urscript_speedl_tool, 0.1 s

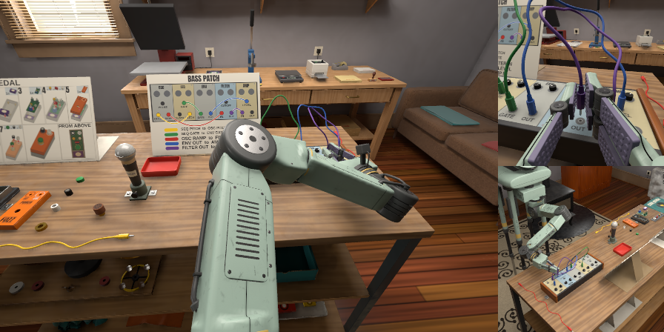R 249 378 595, -28 8 96, 96 0 28, 10. Base. Head -4 36. Camera 1335, 0 59 81, 100 0 0

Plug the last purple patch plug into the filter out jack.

speedl(in_tool([0.000, 0.000, 0.000, 0.00, 0.00, 0.00]), a=5)
rq_move(255)
set_base([0.000, 0.000, 0.00])
set_head([0.00, 0.00])
